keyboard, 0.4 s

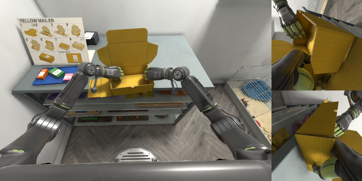R 94 501 489, -11 66 74, -99 -1 -14, 7, tips 14 43 123, 20 65 124, 5 65 124, -13 65 121, -27 67 109. L -129 513 485, -1 82 58, -100 0 -2, 26, tips 15 -26 125, 21 -67 125, 4 -67 125, -13 -68 122, -27 -70 109. Base. Head -1 54. Camera 535, 0 80 59, 100 0 0

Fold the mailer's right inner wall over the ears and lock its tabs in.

R> x7 thumb 0 -1 0 middle -1 0 0 L> x1
